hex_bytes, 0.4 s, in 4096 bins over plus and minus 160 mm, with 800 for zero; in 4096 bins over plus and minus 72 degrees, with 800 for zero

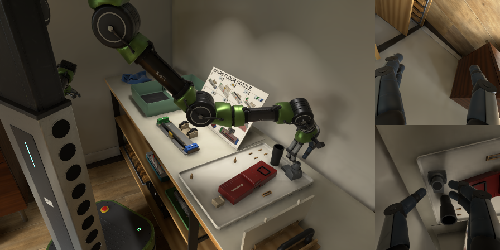R 464 644 789, 0 100 0, -93 0 -38, 43, tips 0 -31 146, 12 29 147, -12 30 147. L -667 677 1287, -13 88 46, -53 33 -78, 126, tips 0 75 145, 12 -74 147, -12 -74 147. Base. Camera 1529, 1 53 85, 100 -2 0

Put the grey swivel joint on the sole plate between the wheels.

80680791D800800807A7B800800800800800800800800800800800800800800800000800800800800800800800800800800800800
